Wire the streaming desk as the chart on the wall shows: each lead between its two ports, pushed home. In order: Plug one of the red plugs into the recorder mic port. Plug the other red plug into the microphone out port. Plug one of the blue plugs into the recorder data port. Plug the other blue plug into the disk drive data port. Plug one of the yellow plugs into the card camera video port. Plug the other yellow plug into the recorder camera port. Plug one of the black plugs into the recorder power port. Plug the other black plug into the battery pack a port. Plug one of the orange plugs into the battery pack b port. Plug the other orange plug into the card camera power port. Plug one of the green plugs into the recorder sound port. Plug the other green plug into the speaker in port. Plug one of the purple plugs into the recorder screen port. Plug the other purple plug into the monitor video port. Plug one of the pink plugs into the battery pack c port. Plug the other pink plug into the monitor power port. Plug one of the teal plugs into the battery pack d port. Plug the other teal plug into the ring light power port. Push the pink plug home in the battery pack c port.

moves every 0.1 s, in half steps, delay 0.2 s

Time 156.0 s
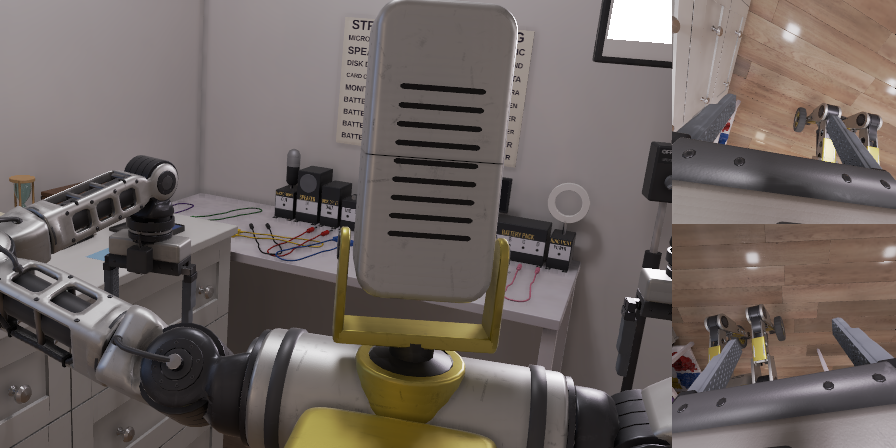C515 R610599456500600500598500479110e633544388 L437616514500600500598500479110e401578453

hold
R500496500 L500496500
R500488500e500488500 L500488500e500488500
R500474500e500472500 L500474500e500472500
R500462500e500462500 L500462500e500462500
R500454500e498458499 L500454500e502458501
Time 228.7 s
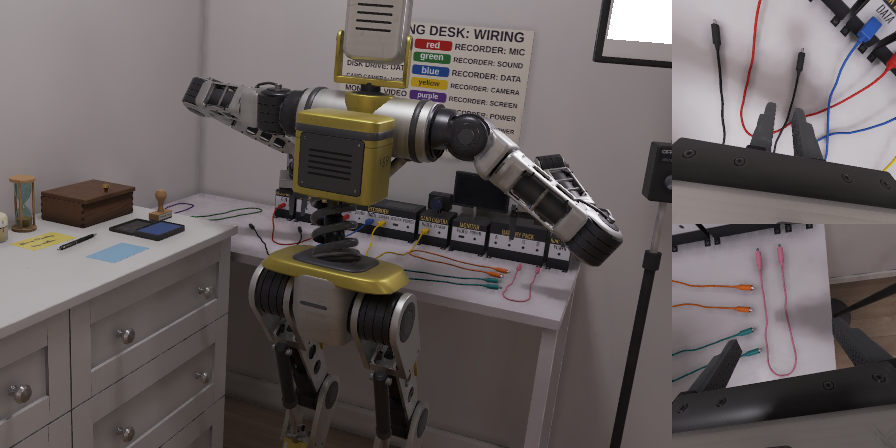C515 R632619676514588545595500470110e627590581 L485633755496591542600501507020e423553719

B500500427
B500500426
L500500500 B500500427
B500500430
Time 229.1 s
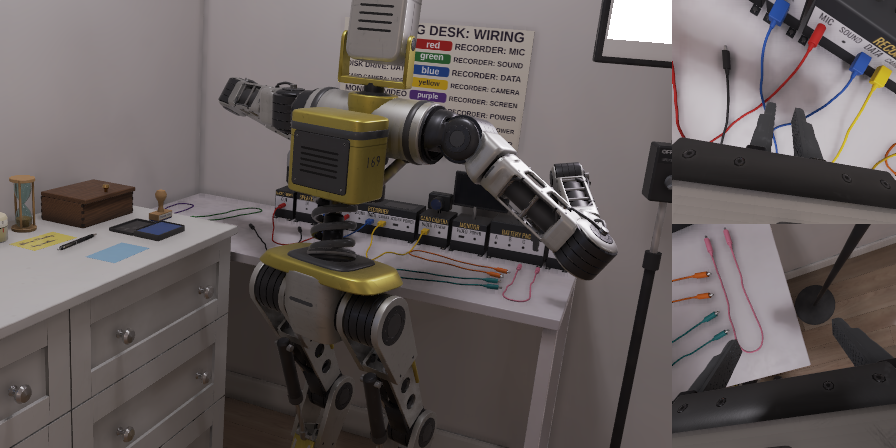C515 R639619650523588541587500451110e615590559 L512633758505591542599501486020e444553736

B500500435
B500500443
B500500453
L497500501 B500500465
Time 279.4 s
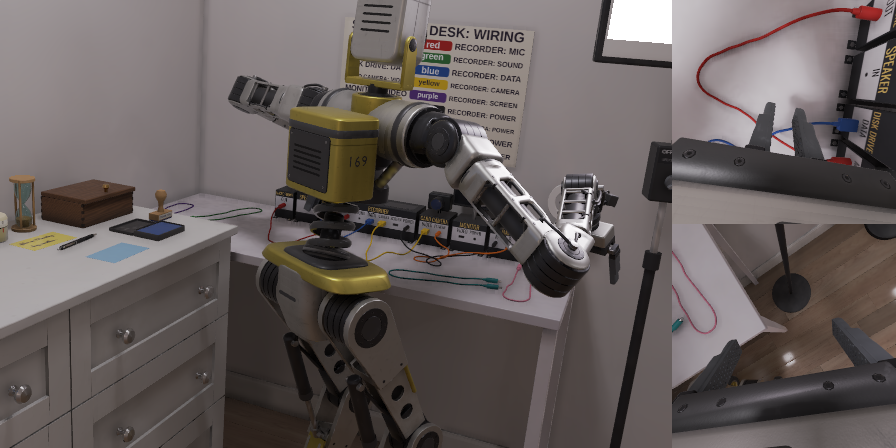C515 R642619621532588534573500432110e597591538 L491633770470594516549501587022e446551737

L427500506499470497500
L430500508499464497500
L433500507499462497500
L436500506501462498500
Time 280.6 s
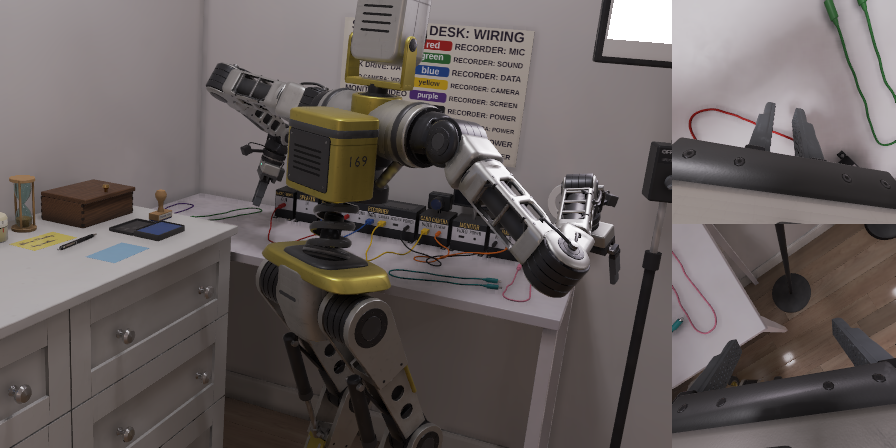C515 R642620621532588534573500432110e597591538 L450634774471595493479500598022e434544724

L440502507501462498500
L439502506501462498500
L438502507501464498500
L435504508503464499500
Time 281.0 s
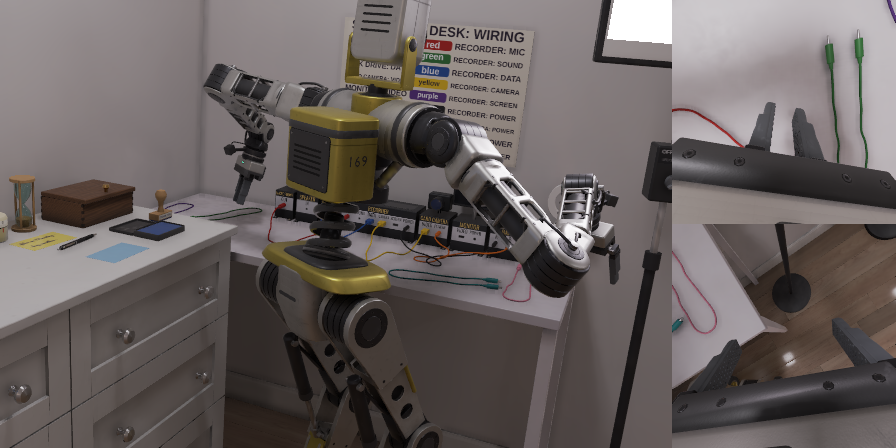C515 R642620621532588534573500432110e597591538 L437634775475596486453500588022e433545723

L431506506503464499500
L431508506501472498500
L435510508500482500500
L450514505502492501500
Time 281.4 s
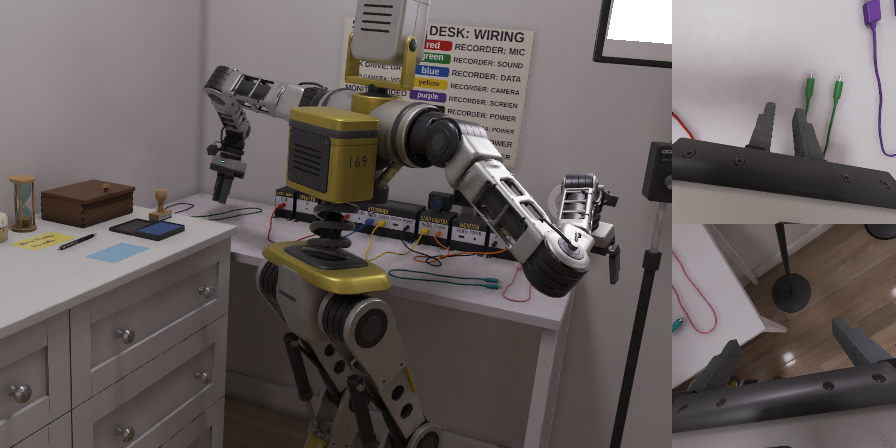C515 R642620621532588534573500432110e597591538 L422635776481596481430500571022e434546724

L467514504
L485508502
hold
hold
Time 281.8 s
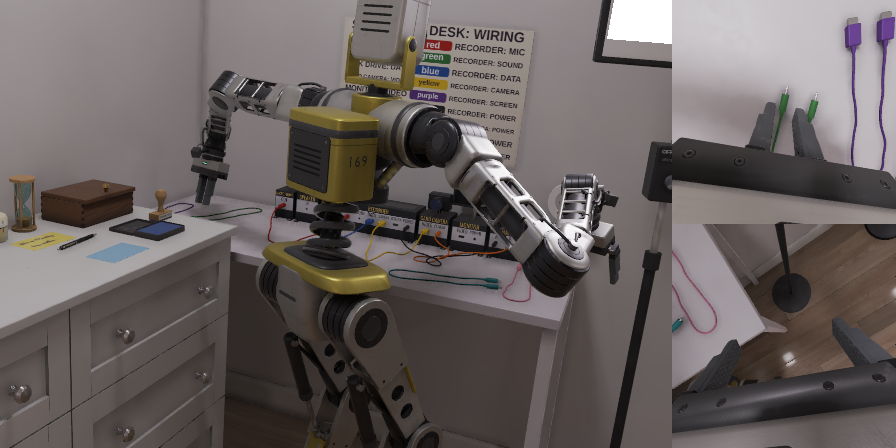C515 R642620621532588534573500432110e597591538 L411638778483597480424500565022e436550727

L501524498
L502546497500498500500
L504550498
L501542498
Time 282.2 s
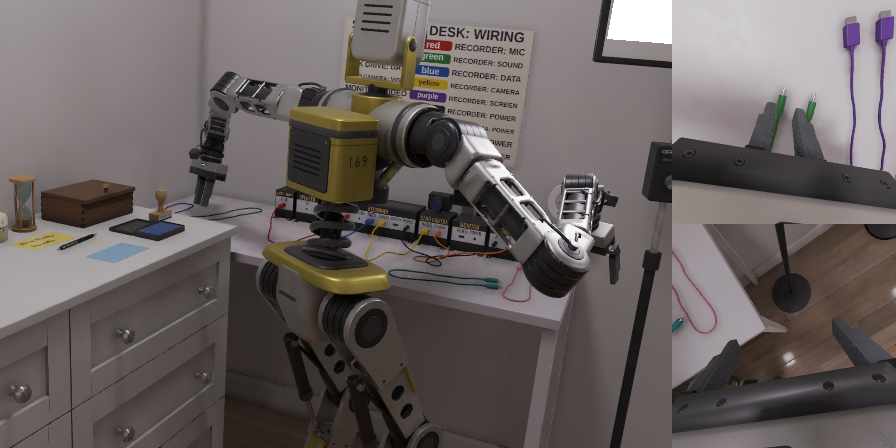C515 R642620621532588534573500432110e597591538 L411640778483597481424500565022e437550728

L498532499
L499522502
L499514502
L500510500
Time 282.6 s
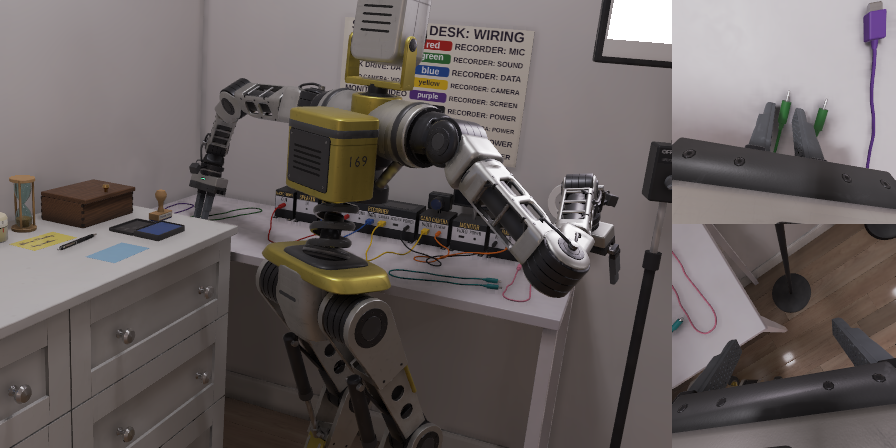C515 R642620621532588534573500432110e597591538 L411649777483597480424500564022e442554734

hold
hold
hold
L500500500500500500478
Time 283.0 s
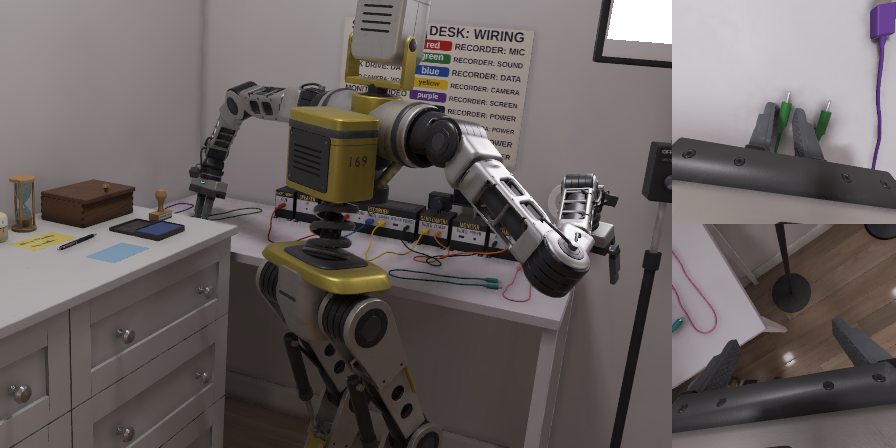C515 R642620621532588534573500432110e597591538 L411652777483597480424500565022e445555736

hold
hold
hold
hold
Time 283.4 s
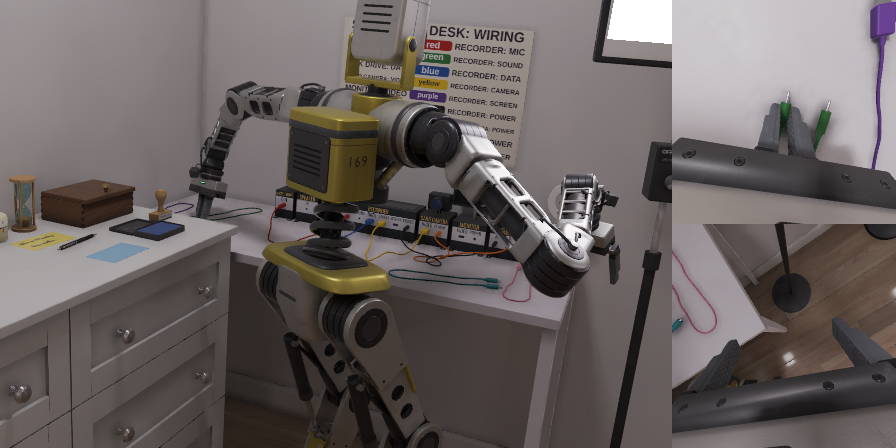C515 R642620621532588534573500432110e597591538 L411652777483597480424500565010e445555736

hold
L501474498498502499500e479482485
Re499496497 L504446498498504499500e460466465
L519438491500514500500
L547442488499526502500
L572456484499534502500
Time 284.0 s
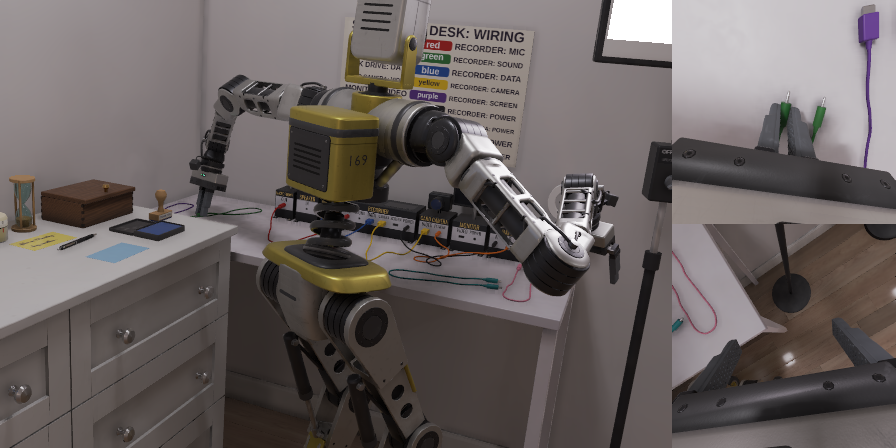C515 R642620621532588534573500432110e596590538 L412644777483597480425500567010e441552732

L587474479499536502500
L591486475500536500500
L590490474498536499500
L587492475498536499500
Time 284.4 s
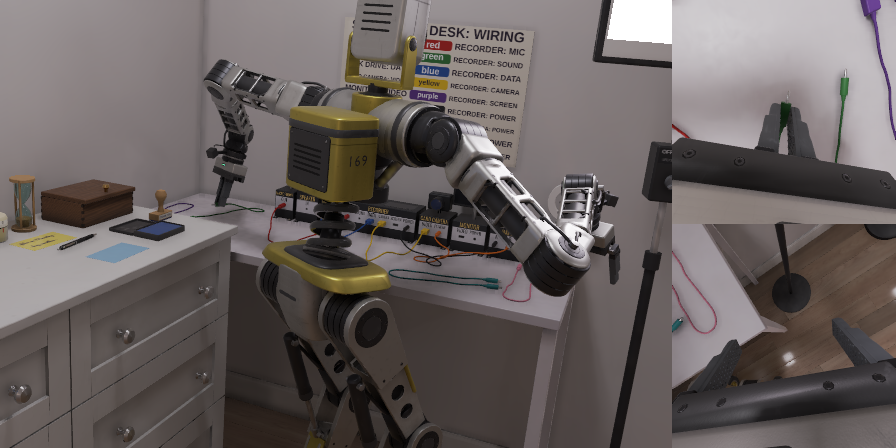C515 R642620621532588534573500432110e597590538 L428636773477596486445499583010e433542723

L583494477497536501500
L583494477497536501500
L583494477500536500500
L579494477500536500500e505508508
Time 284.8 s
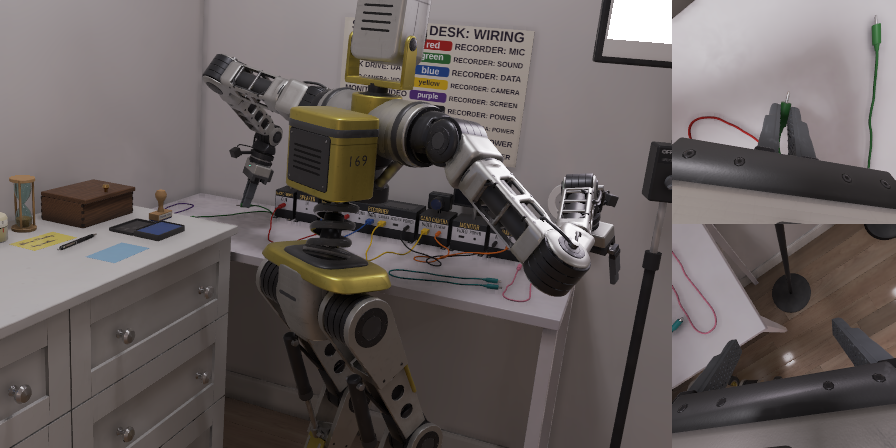C515 R642619621532588534573500432110e597590538 L447634767473596492470500595010e433539721

L578494479499536502500
L577496480499536502500
L576496478500536500500
L576496478500536500500
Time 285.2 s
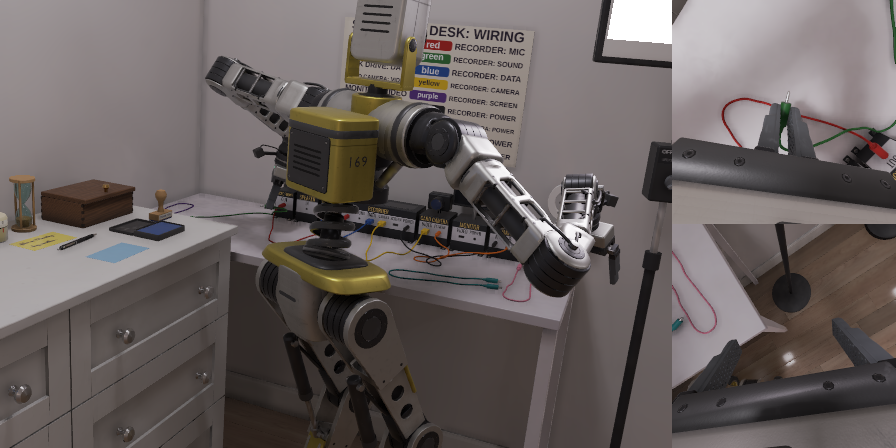C515 R642620621532588534573500432110e597590538 L464633763471596499497500600010e434540723

L577496480500536500500
L577496480499536502500
L575494479499536502500
L575496479500536500500
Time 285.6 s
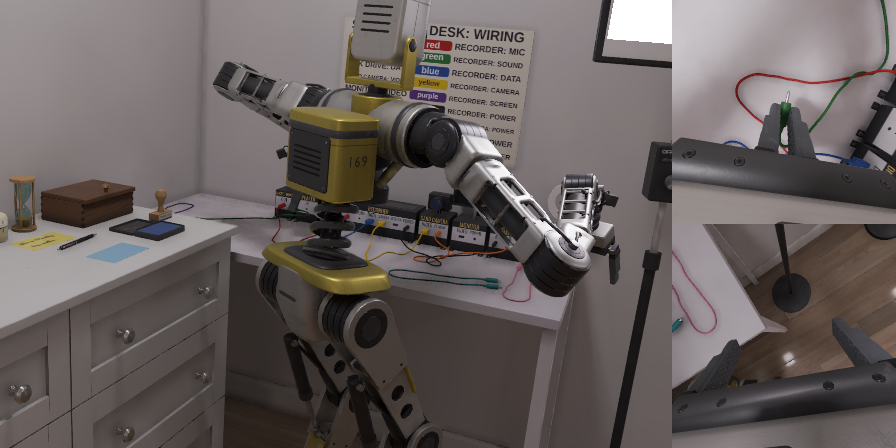C515 R642619621532588534573500432110e597590538 L481632758471596508525500597010e438543729

L578496479500536500500
L578496479500538500500
L578496479500538500500
L578496479500536500500
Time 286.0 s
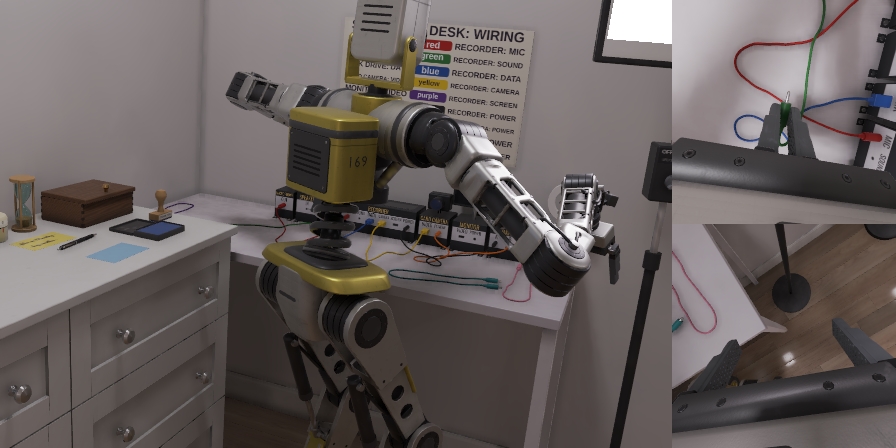C515 R642619621532588534573500432110e597590538 L498631753474595515551500586010e445549736

L580496478502536501500
L582496479502536501500
L583496477500536500500e569532529
L583496477500536500500e575526526
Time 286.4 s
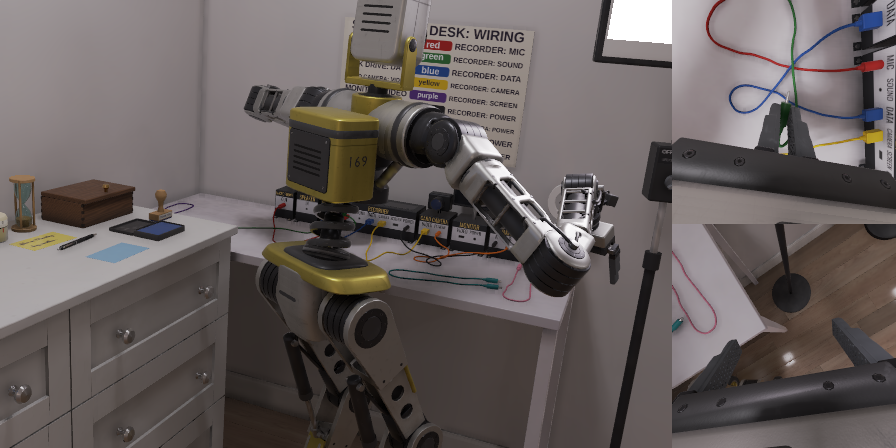C515 R642620621532588534573500432110e597590538 L515630748479595523573500568010e456557743

L586496476502536501500e579524524
L590496474502536501500e584524519
L594496474501536498500
L598496472501536498500
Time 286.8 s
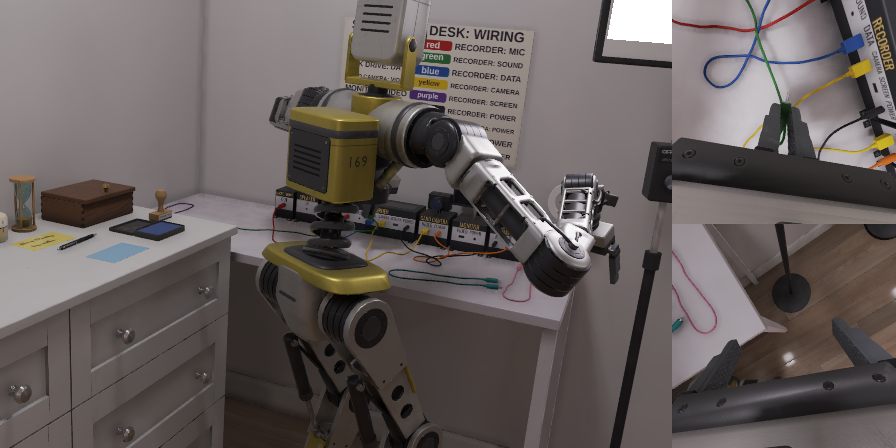C515 R642619621532588534573500432110e597590538 L534629743485595528589501546010e472564749

L600494473500534500500
L589496476500522500500
L568498482
L518502506501504498500
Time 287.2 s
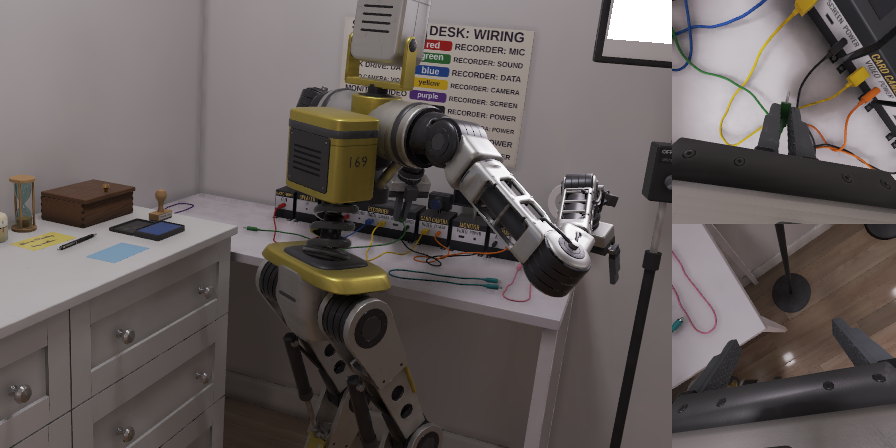C515 R642620621532588534573500432110e597590538 L555628737492595531598500522010e492569751

L465504535500506500500
L434510552497518498500
L429512558494528499500
L430512556496534500500
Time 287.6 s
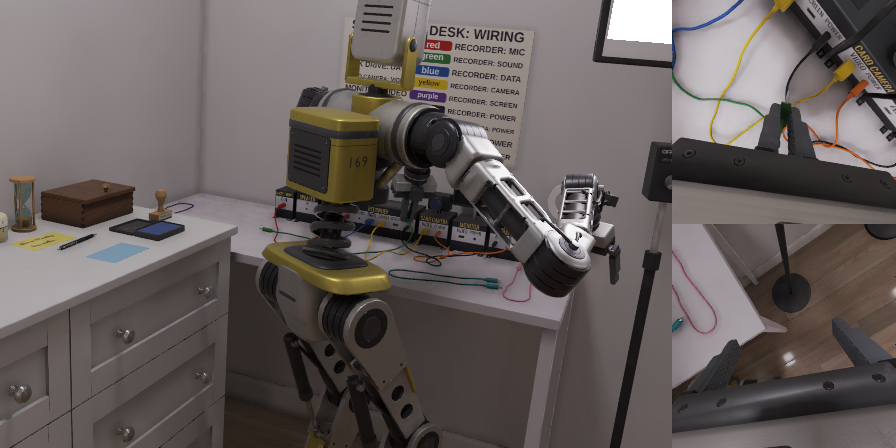C515 R642620621532588534573500432110e597590538 L556629740494595532599500517010e495569750

L434512556496536500500
L437514556495536501500
L440516555495536501500
L442520559496536502500
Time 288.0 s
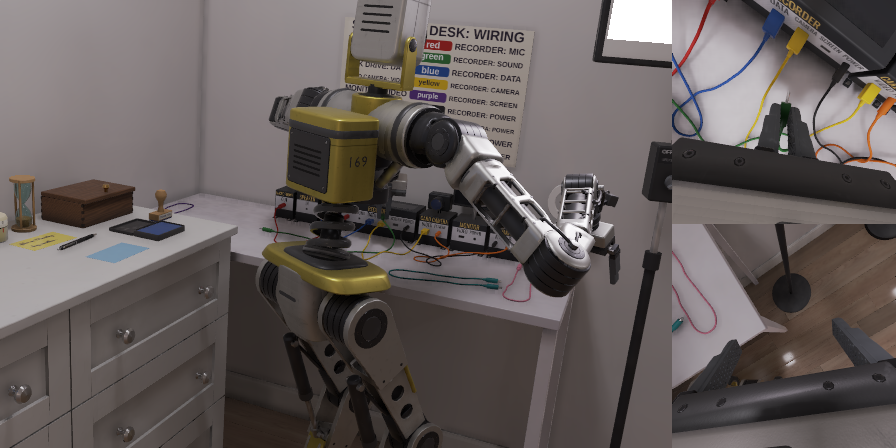C515 R642620621532588534573500432110e597590538 L541631753503596528600500491010e472564749

L442526566496534502500
L452532562497526501500
L466532554498516499500
L483528541500508500500
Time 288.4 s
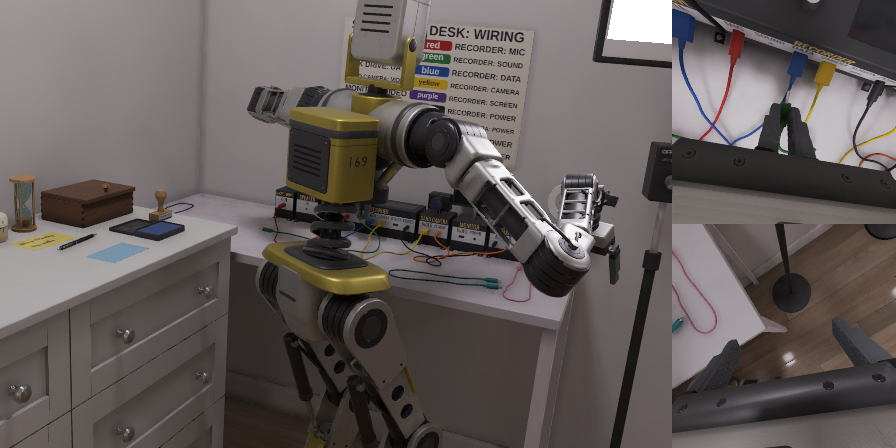C515 R642620621532588534573500432110e597590538 L528636767508597523594500466010e458558744

L495522527
L502514513
hold
hold
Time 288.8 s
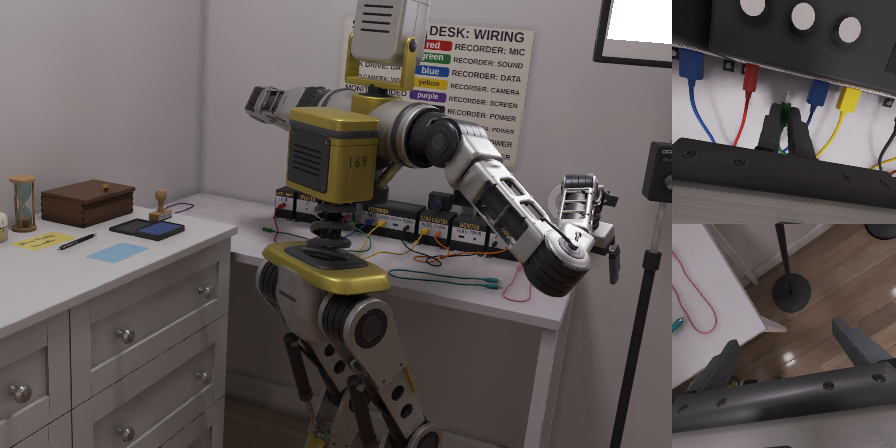C515 R642620621532588534573500432110e597590538 L525642774510597522592500461010e457558744

L499498506
L497498512499500502500
L499498513
L502498513
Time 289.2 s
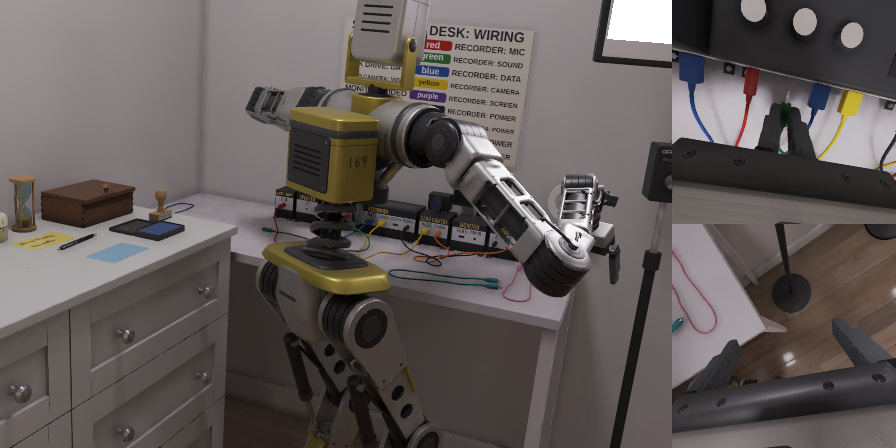C515 R642620621532588534573500432110e597590538 L525642775510597523592500461010e457558744

L503500511
L502500508
L503500506
L502500508
